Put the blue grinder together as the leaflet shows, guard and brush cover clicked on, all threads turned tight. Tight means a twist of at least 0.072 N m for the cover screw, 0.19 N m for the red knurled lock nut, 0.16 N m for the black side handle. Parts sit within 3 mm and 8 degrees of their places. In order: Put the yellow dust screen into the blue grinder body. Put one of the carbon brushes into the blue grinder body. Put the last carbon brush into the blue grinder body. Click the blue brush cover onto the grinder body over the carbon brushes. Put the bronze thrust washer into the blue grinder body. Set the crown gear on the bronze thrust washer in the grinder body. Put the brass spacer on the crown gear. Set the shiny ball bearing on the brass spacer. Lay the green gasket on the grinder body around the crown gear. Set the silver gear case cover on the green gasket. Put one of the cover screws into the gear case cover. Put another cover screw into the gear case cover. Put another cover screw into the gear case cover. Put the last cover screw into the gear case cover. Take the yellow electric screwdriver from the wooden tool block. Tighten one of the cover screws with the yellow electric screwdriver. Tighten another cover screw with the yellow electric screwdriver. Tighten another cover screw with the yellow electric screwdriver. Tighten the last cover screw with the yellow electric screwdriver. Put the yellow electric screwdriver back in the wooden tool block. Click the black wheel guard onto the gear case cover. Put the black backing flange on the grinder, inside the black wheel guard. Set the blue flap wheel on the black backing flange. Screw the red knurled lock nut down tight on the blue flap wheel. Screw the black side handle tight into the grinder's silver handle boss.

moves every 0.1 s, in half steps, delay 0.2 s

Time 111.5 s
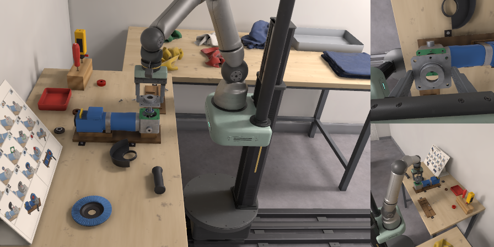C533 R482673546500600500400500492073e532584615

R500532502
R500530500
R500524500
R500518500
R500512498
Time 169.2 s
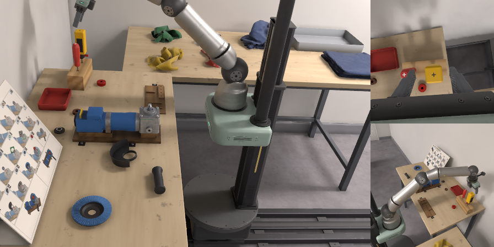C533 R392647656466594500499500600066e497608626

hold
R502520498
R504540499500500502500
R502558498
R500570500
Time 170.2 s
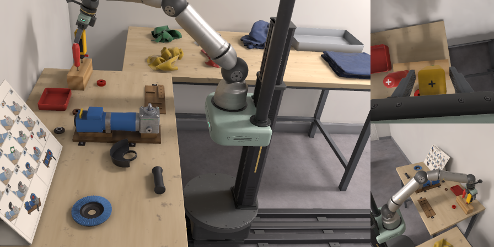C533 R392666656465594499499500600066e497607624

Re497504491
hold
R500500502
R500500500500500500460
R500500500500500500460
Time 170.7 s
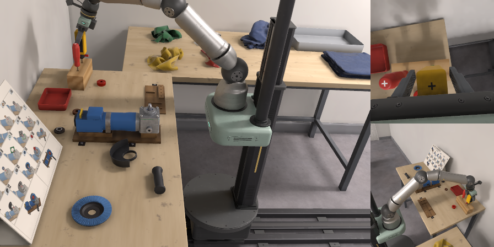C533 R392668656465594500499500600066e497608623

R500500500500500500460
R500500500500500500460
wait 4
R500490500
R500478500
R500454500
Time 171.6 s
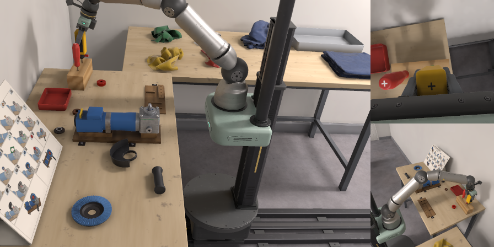C533 R392668656465594500499500600042e497608623

R500434500
R502426500
R502426498
R510442488
R523460471500502500500
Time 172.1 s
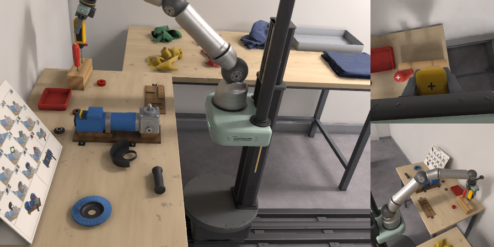C533 R392653656465594500499500600042e497607625

R539464448500506500500
R552462432500512498500
R561466425500514498500
R562474423500516498500
R564478423498518498500
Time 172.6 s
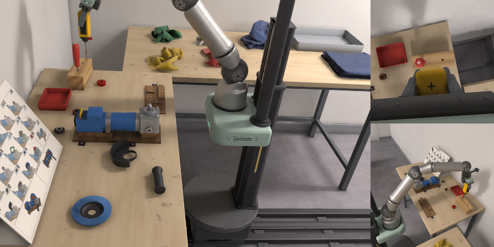C533 R402642643466594502506500600042e507599618

R562482421498520498500
R562484421500520498500
R562486421500520498500e562476470
R564488422498520498500
R564490422498522498500
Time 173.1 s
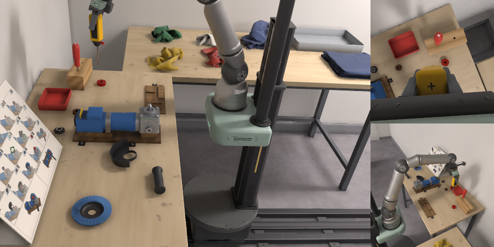C533 R420637621468594508524500597042e527587608

R562490421500522498500
R562492421500522498500
R564494422500522500500
R564496422500522500500
R562496419500520500500
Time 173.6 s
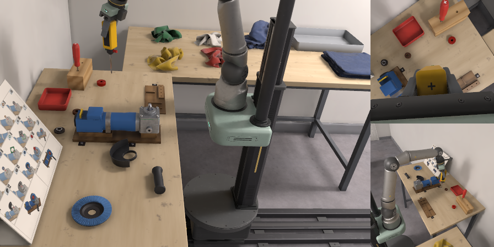C533 R437635599471595514544500590042e542582604

R562498421500520500500
R564500422500520500500
R562500421500518500500
R562500421502518502500
R562502421502516502500
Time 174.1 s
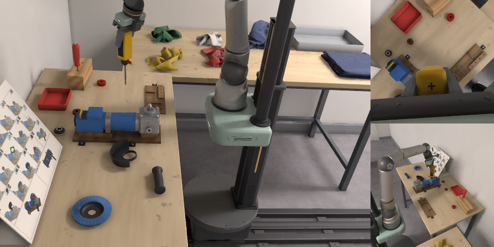C533 R455634577474594520560500580042e552580604

R560506423500512500500
R554508432500510500500
R538512454500506500500
R520516475e509502485
R506512489
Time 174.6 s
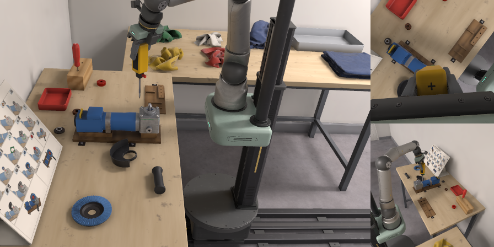C533 R471636556475594524570500572042e555581600

hold
hold
hold
R502510498
R502520498
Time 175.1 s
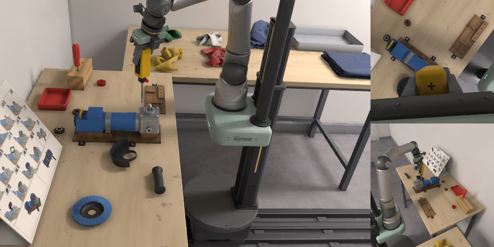C533 R472638554476594524570500571042e556581598

R500518498
R500512500
R502512500
R500510500
R500516500500500500500
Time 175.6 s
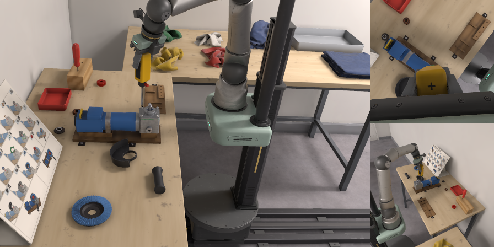C533 R473643554476594524570500571042e556581598

R500520500
hold
hold
R498520500
R498520500
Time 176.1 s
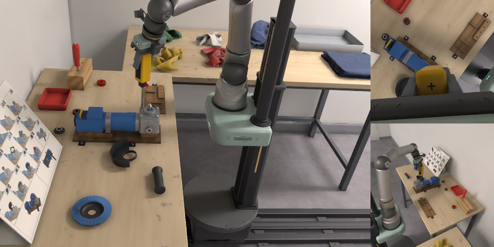C533 R473643554475594524570501571042e556581598

hold
hold
hold
hold
hold
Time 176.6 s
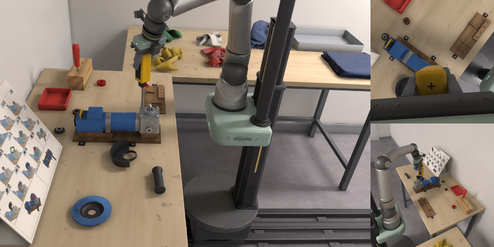C533 R473643554475594524570500571042e556581598

hold
hold
hold
hold
hold
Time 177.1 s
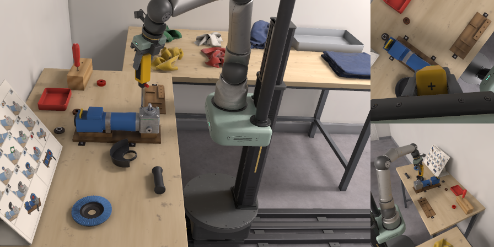C533 R473643554475594524570500571042e556581598

hold
hold
hold
hold
hold
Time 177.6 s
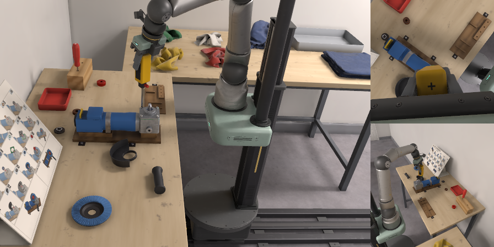C533 R473644554475594524570500571042e556581598

hold
hold
hold
hold
hold
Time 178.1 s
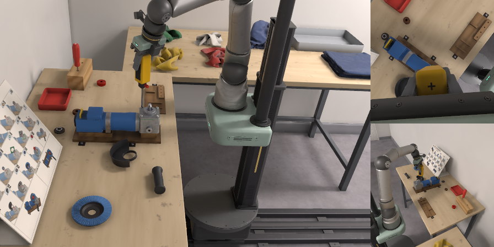C533 R473644554475594524569500572042e556581598

hold
hold
hold
R500504500
R500496500
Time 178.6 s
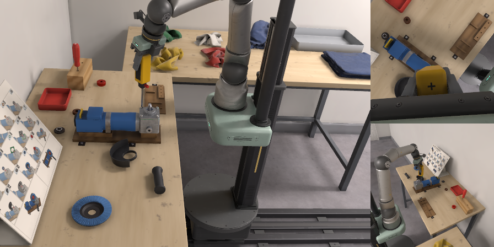C533 R473644554475594524569500572042e556581598

R500486500
R501476496
R500472476
R500468451
R508470430
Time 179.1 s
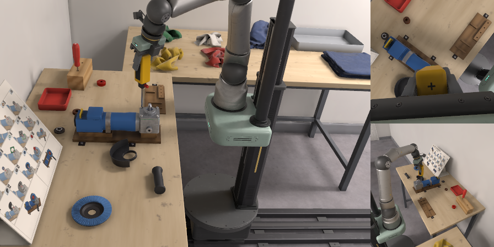C533 R472644554476594525569499572042e556581598

R514482427
R507504461
R503510480
R501508494
R500510498
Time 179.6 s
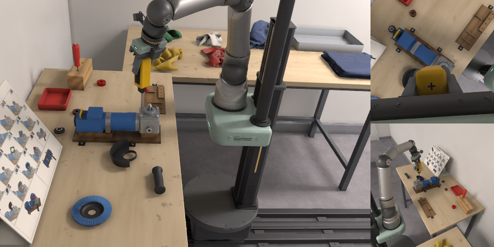C533 R474641540475594524570500571042e555584588

R500512500
R500512502
R500512500
R500516498
R500518498
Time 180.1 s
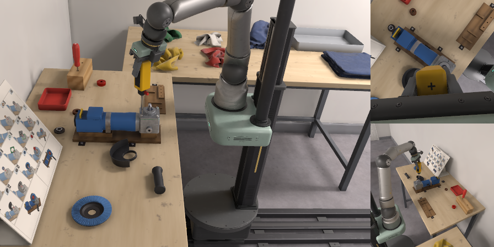C533 R474643540475594524570500571042e554585587

hold
hold
hold
R500518500
hold
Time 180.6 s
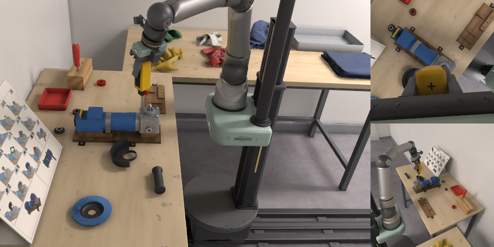C533 R474643540475594524570500571042e555585587

hold
hold
hold
hold
hold
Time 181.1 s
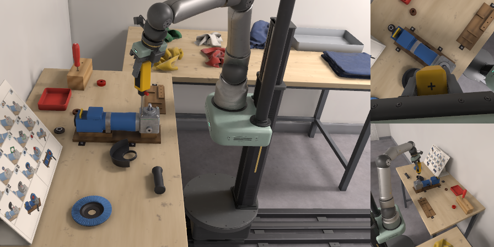C533 R474643540475594524570501571042e555585587

hold
hold
hold
hold
hold
